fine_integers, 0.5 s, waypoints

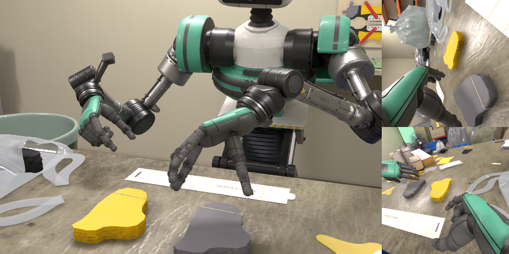R 553 -235 74, 1 76 -66, 100 0 1, 47, tips 15 4 124, 16 89 125, 6 44 74, -10 40 67, -21 39 59. L 739 34 85, 66 10 -75, -19 98 -3, 96, tips 15 12 123, 21 -106 124, 4 -106 125, -13 -107 122, -28 -104 102. Base. Camera 1303 198 365, -90 -32 -29, -33 94 -1
55322,-23486,7369,-17144,-17175,-7929,4706,1536,444,12436,1552,8950,12513,589,4351,7393,-989,3971,6674,-2130,3920,5924,73864,3438,8481,-2442,24016,496,9600,1505,1198,12309,2111,-10565,12424,396,-10619,12530,-1256,-10691,12154,-2814,-10438,10222,0,0,0

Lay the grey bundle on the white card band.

55321,-23486,7385,-17147,-17178,-7927,4710,1534,466,12437,1553,8969,12511,588,4349,7382,-998,3983,6659,-2079,3965,5958,75496,4811,1851,-2617,24017,571,9600,1502,1195,12310,2112,-10562,12425,396,-10616,12531,-1257,-10692,12153,-2815,-10436,10223,1,2,1
